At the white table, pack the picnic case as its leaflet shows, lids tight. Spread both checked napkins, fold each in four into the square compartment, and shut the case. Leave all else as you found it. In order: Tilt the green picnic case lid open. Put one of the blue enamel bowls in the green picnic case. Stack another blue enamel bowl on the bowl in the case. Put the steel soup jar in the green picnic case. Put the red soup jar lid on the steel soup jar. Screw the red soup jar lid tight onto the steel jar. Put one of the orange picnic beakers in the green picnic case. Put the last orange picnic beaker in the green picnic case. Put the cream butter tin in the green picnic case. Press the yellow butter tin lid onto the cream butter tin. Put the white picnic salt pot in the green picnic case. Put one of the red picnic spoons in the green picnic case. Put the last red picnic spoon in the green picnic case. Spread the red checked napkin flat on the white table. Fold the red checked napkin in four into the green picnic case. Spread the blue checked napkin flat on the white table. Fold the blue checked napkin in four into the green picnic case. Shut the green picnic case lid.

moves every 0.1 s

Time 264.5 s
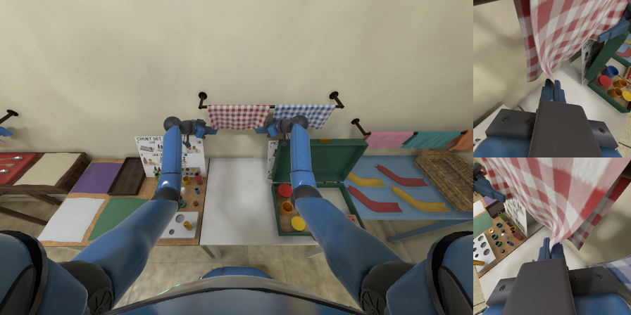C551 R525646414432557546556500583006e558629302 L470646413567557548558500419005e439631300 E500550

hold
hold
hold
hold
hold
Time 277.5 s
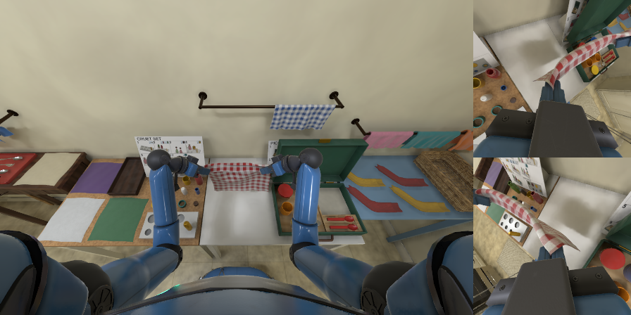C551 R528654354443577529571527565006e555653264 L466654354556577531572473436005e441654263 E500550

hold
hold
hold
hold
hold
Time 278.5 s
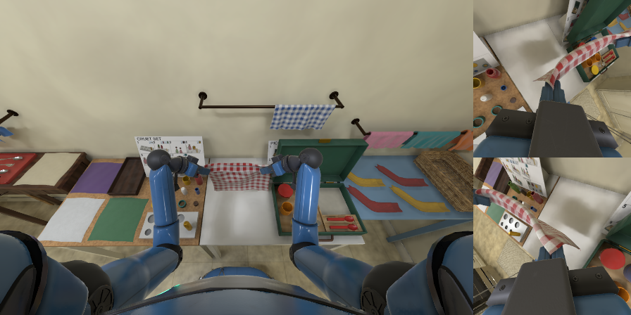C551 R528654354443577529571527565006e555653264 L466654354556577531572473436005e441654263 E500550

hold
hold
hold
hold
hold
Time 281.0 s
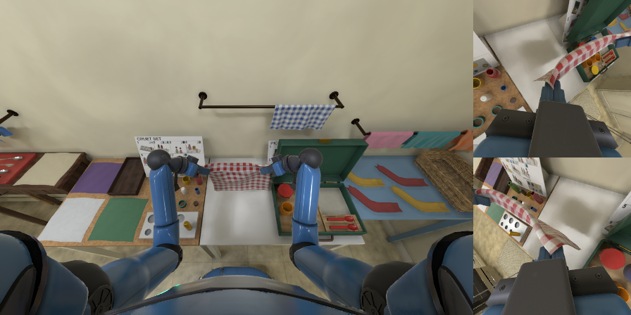C551 R528654354443577529571527565006e555653264 L466654354556577531572473436005e441654263 E500550

hold
hold
hold
hold
hold
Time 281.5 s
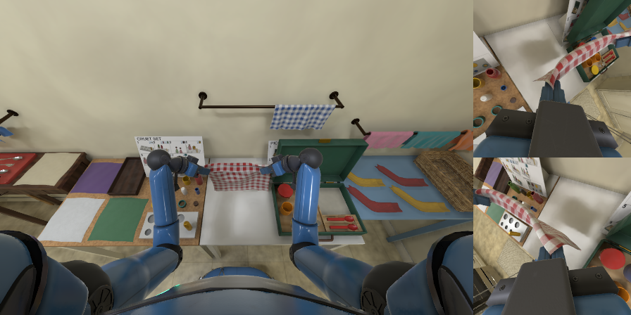C551 R528654354443577529571527565006e555653264 L466654354556577531572473436005e441654263 E500550

hold
hold
hold
hold
hold
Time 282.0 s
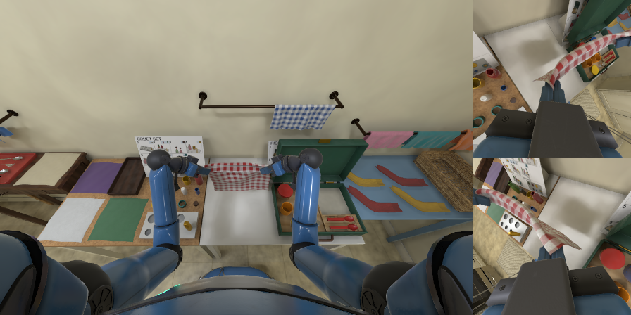C551 R528654354443577529571527565006e555653264 L466654354556577531572473436005e441654263 E500550

hold
hold
hold
hold
hold
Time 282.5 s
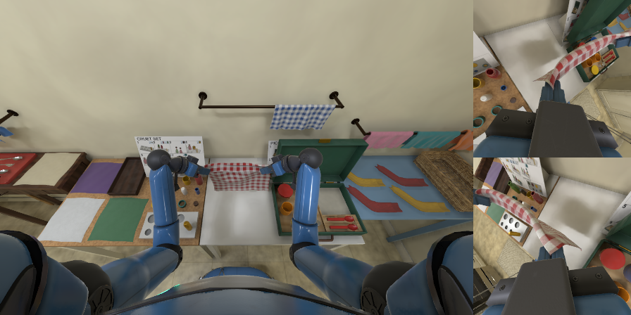C551 R528654354443577529571527565006e555653264 L466654354556577531572473436005e441654263 E500550

hold
hold
hold
hold
hold
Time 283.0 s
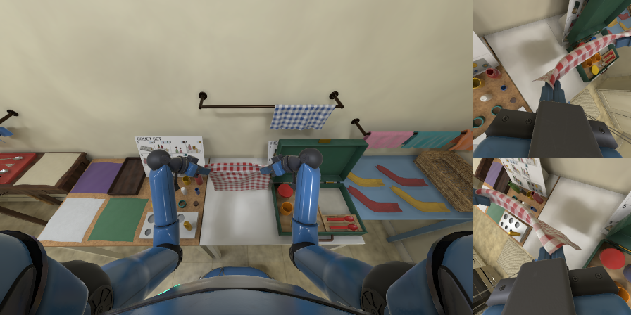C551 R528654354443577529571527565006e555653264 L466654354556577531572473436005e441654263 E500550

hold
hold
hold
hold
hold
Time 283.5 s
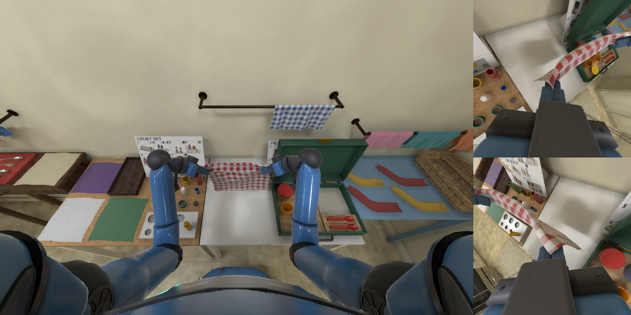C551 R528654354443577529571527565006e555653264 L466654354556577531572473436005e441654263 E500550

hold
hold
hold
hold
hold
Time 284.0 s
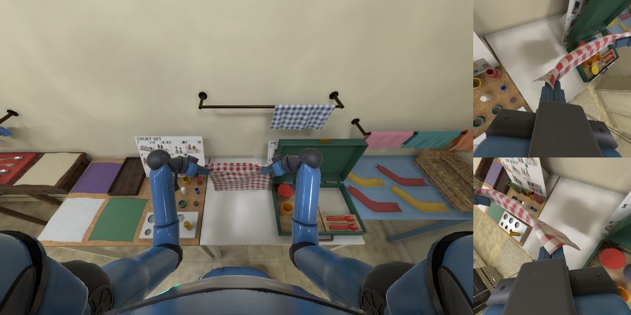C551 R528654354443577529571527565006e555653264 L466654354556577531572473436005e441654263 E500550

hold
hold
hold
hold
hold
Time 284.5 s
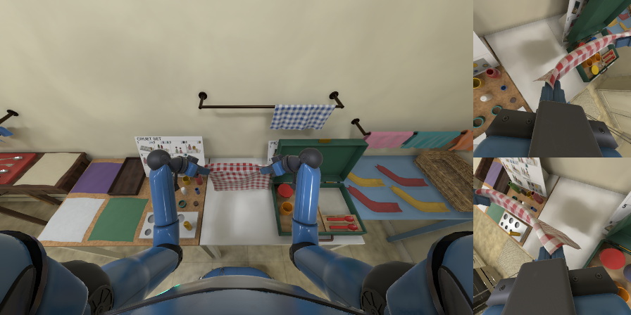C551 R528654354443577529571527565006e555653264 L466654354556577531572473436005e441654263 E500550

hold
hold
hold
hold
hold
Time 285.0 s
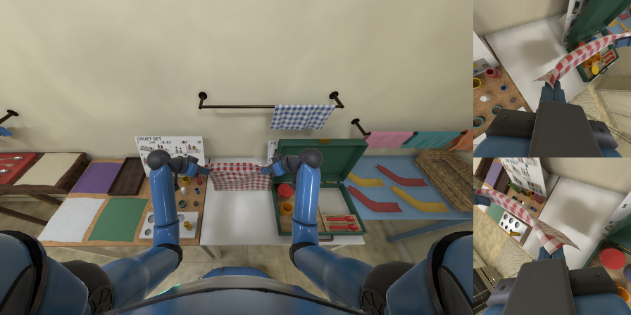C551 R528654354443577529571527565006e555653264 L466654354556577531572473436005e441654263 E500550

R501501501 L500501501
R501502504500501500500 L500502504499500500500
R501504509 L501504509499499501500
R501506514499501500500 L501506514499499501500
R501508518498501499500 L501508518499499501500
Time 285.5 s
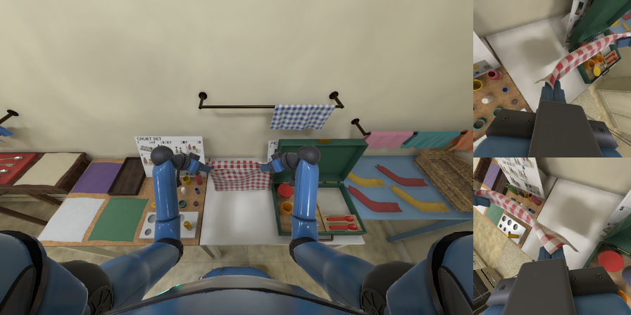C551 R529656360444577529572528564006e556652267 L466656359555578530573473437005e441653267 E500550

R501510520 L501510520499499501500
R501511520499501499500 L501512519498499501500
R502512519499501499500 L501512518498498501500
R502513517498501499500 L501513517499498502500
R502514516498502499500 L501514517499498502500
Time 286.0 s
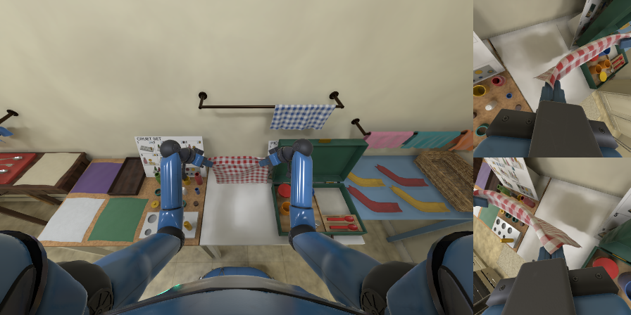C551 R529663372446580527573529562006e556649275 L467663371552581528575473440005e442650274 E500550

R501516516498502499500 L501515516497498501500
R501515516497502499500 L501516515496498501500
R501515515497502500500 L501516514497498501500
R501515513497502500500 L501516513498498501500
R502517509497503499500 L501517509497497501500
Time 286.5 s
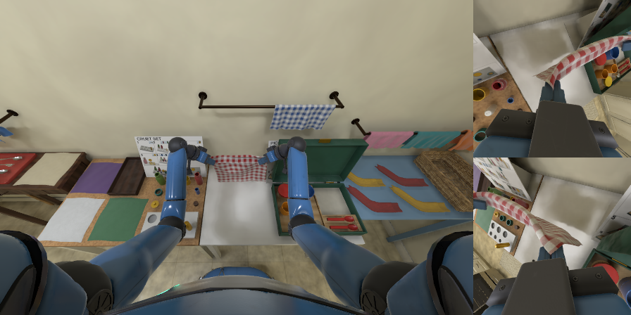C551 R530672380447582523576533557006e556645282 L467673379550583525578470445005e442646281 E500550

R501517505497503498500 L501518504496497501500
R500517497496503499500 L500518497496497501500
R500515491496503499500 L499517491496497501500
R501514488497503499500 L500516487496497501500
R501513486497503499500 L500514485496497501500
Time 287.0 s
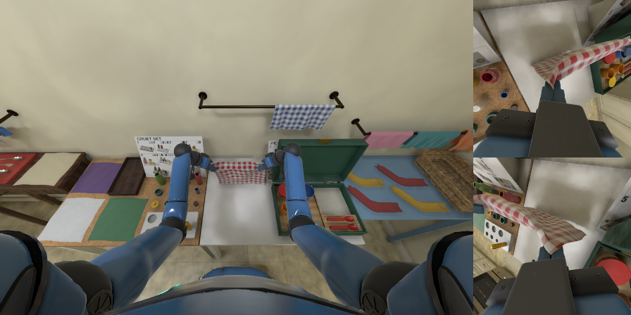C551 R530685376450585516579537548006e555646281 L468685376547587517581465453005e443647280 E500550

R500513486497503499500 L500514485497498501500
R500513486498502499500 L500514485498498501500
R501513485498502499500 L500515484498498501500
R501513484498502499500 L500514484498498501500
R500513483498502500500 L500514483497498500500
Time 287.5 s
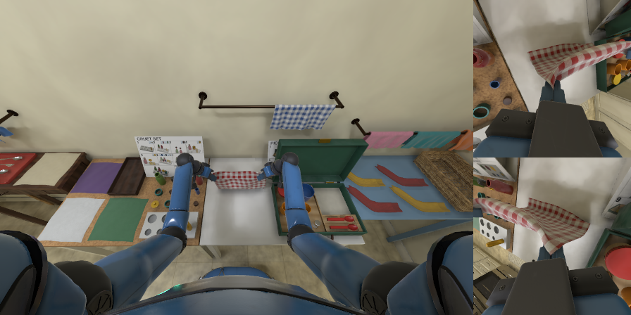C551 R530695367452587511582539542006e555649275 L468696367545589512584463459005e444650273 E500550

R500514482498502500500 L500515481497498500500
R500514481497501499500 L500516480497498501500
R500515481497501499500 L500516480497498501500
R501515480497502499500 L500516480497498501500
R501515480497502499500 L500516479497498501500
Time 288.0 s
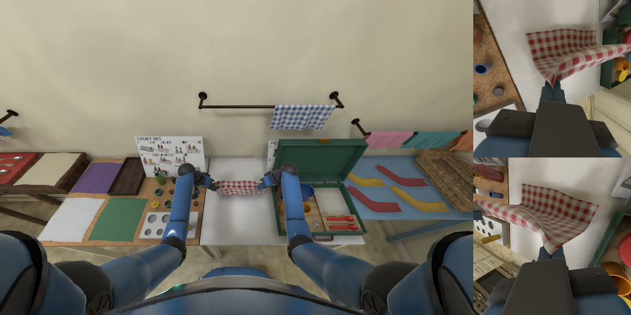C551 R530704357454588506583541537006e554653267 L468705356543590508585462465005e444653265 E500550

R500515479497502499500 L500515479496499501500
R500515479497502500500 L500515479496499500500
R500516478496502500500 L500516478497498500500
R501516478496501499500 L499516479497498501500
R501515479497501499500 L499515478496498501500
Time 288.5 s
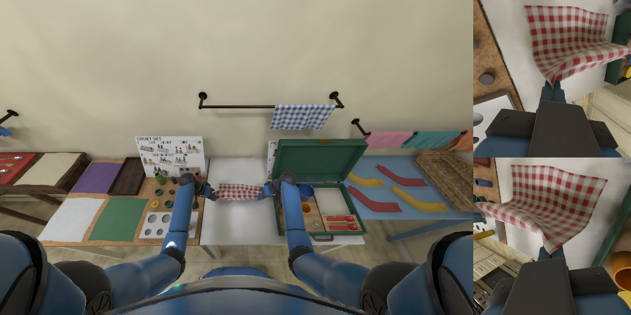C551 R530713346455589502585543532006e554655259 L468713345542591503587460470005e444655257 E500550

R500515479497502499500 L500515478496498501500
R500515479497502499500 L500515478
R501515478498501500500 L500515479499499500500
R501514478498501500500 L500514479498499500500
R500514478 L500514478498499501500
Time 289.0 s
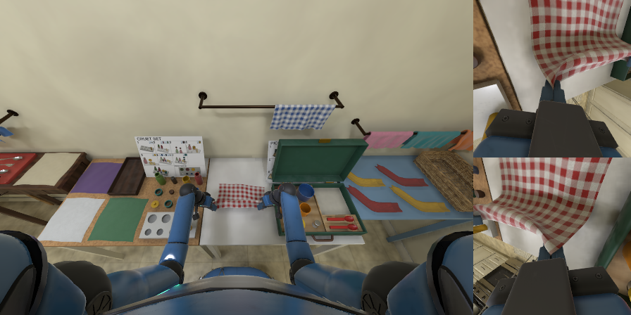C551 R530721335455589499586544527006e553657250 L468721334542591499588459474005e445657249 E500550

R500514478499501499500 L499514478499499501500
R501514478499501499500 L499514477499499500500
R501514477498501500500 L500514477498499500500
R501514477 L500514478
R501514478499501499500 L500514478499499501500
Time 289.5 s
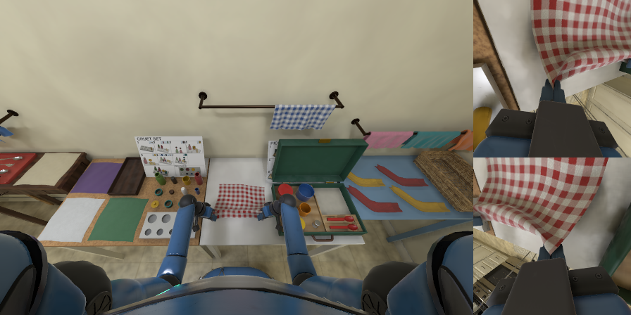C551 R530728323455589497586544525006e553658241 L468728322541591498588459476005e445658239 E500550

R501514478498501499500 L500514478498499501500
R500514478 L499514478
R501514479499500500500 L499514478498499500500
R501514480499501500500 L500513480
R501513482 L500513482
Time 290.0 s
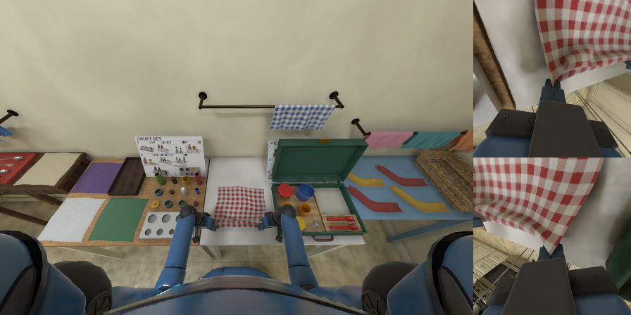C551 R530735314456589495587544523006e553658233 L468735313541591496589459479005e445658232 E500550

R501511485 L500511485500500501500
R501508489500500499500 L499509488
R500506491 L499506492
R500504494 L500504495
hold
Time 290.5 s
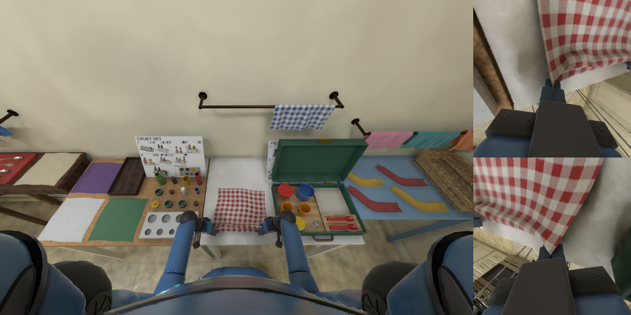C551 R530739308456590495587544523006e552658229 L468739308541591495589459479005e445658228 E500550

hold
L499501498
R501501499500500500500
hold
hold
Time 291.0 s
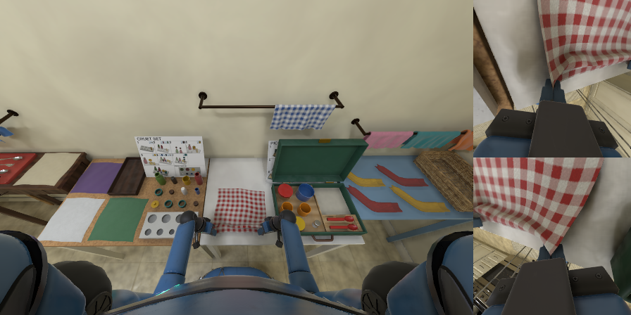C551 R531739308456590495587544523006e552658229 L468739307541591495589459479005e445658228 E500550

R500501498
hold
hold
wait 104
R501501497499500500500 L500501498499500500500
R501501496497501499500 L500501497497499500500
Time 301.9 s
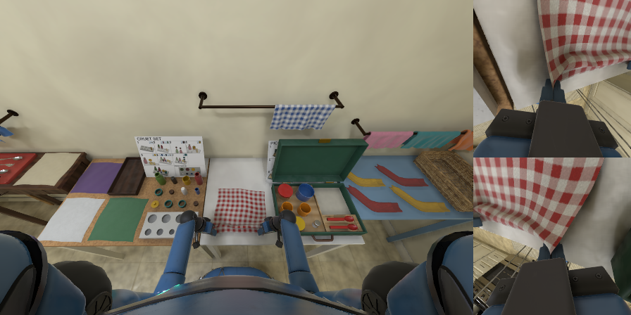C551 R531739308456590494587544522006e552658230 L468739307541591494589459479005e445658228 E500550

R501501494494501499500 L499501495494499500500
R500501492492501499500 L499501493492498501500
R501501490490502498500 L499501492490498501500
R501501489489502497500 L499501491489498501500
R501500489488502498500 L499500491488497501500
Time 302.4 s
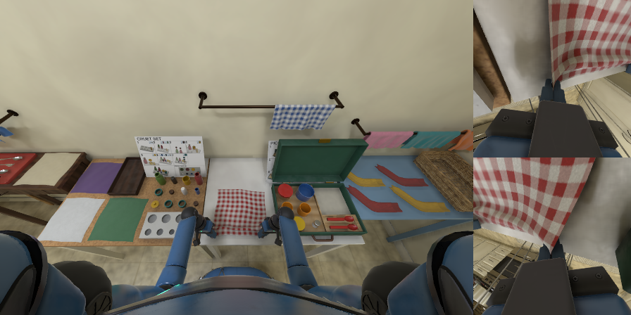C551 R531739304458589480589544511006e553658233 L468739304540589480590457490005e445658233 E500550

R501500488488502498500 L499500491488497501500
R501501488488502497500 L499500491488498501500
R501500489488502497500 L499500491488498501500
R501500489489502498500 L499500492489498501500
R501500491491502498500 L499500493491498501500
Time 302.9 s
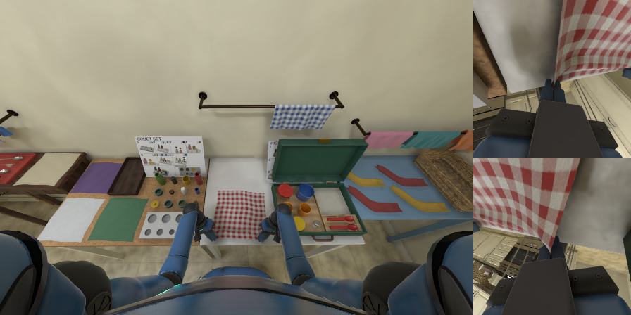C551 R531739299460584462591542498006e553658240 L468739300541583462590457503005e445658241 E500550

R501500493493501499500 L499500494494498501500
R501500495496500499500 L499500496496499501500
R501500496498500499500 L499500497
hold
hold
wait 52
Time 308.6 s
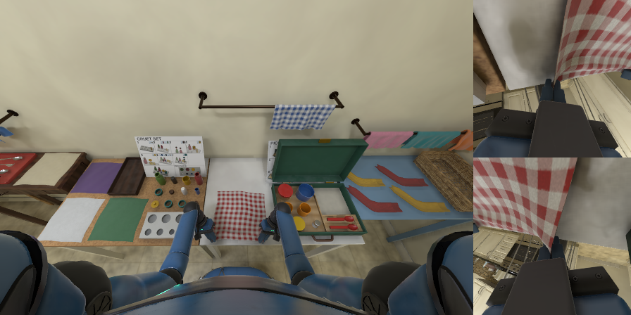C551 R531738298461582458591541496006e553658242 L468739299541581458590458506005e445658244 E500550

R501501498500500499522 L499501498500499500523
R501500498 L499500498
R501499498 L499499499
R501499498 L499499499
R501499498 L499499499
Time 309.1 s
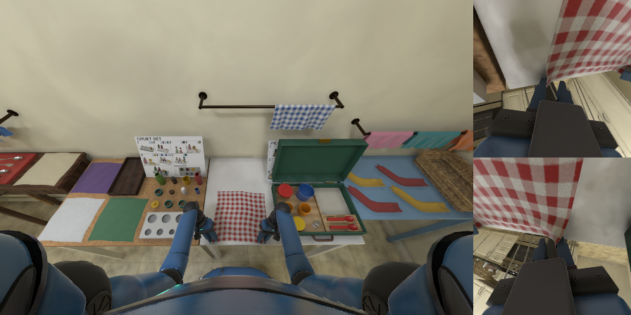C551 R531738298461582458591541496028e553658242 L468738299541581459590457507028e445658243 E500550

R501499497 L499499498
R502498498 L498498498
R504496499 L496496498
R506493499 L494493499
R508490500 L492490500
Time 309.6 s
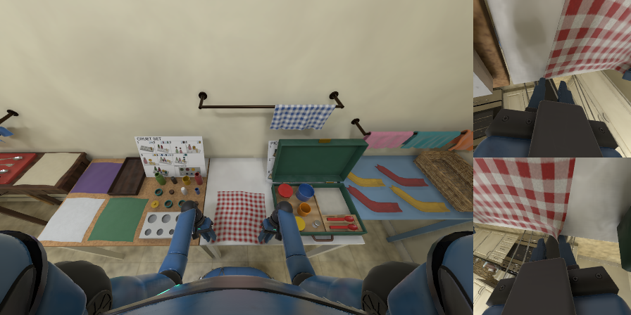C551 R533735298462582458591541496028e553658241 L466736299541581459590458507028e445658242 E500550

R508488502 L491488502501501500500
R507486503502496500500 L493486503502505500500
R505484505505491501500 L495484504504509500500
R504483506506487501500 L496483506506512501500
R504484507506486500503 L496484507506514501503
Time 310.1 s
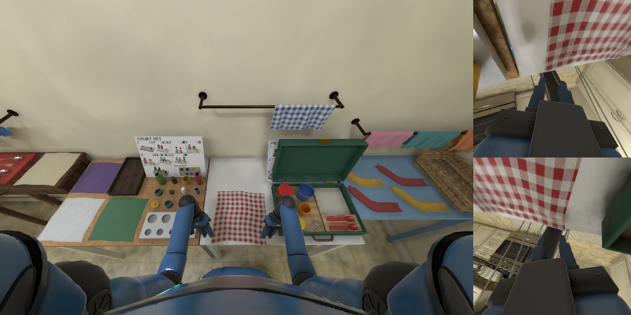C551 R536727301466584458591541509028e553658240 L462727302536584459591458493028e445658242 E500550

R503488507506486500500 L497488508506515500500
R502493507506486500506 L498493509507515500506
R501496508507486500500 L500496509507514500500
R501497508507485500503 L502497509506514500503
R501497507506485500500 L502497509507514500500
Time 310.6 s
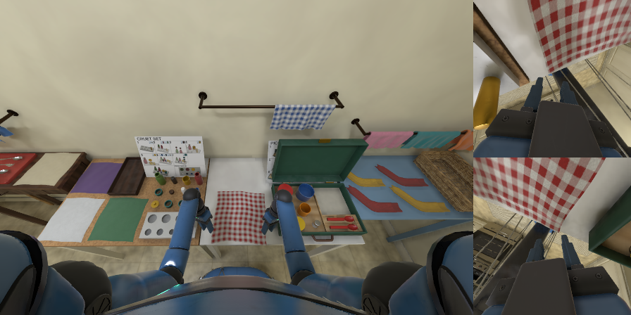C551 R537722306477589461584538539037e553658242 L462722308524589461584461463037e445658245 E500550

R502497507506486500503 L503497509507514500504
R501498507507486500500 L504498509507514500500
R501499507507486500504 L504498509507515500503
R501499507507486500500 L504499509506515500500
R501499508507486500503 L504499510506514500503
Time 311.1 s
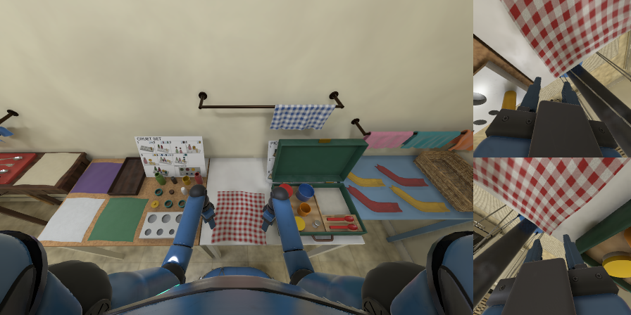C551 R538720312488594469568531567047e552658243 L464721315513594468568468434047e446657247 E500550

R501500508506486500500 L505500510507514500500
R500500508506486500503 L504500510507514500503
R500501509507486500500 L504500509507514500500
R501501509507486500500 L503501510507514500500
R500502508507486500500 L503503509507514500500
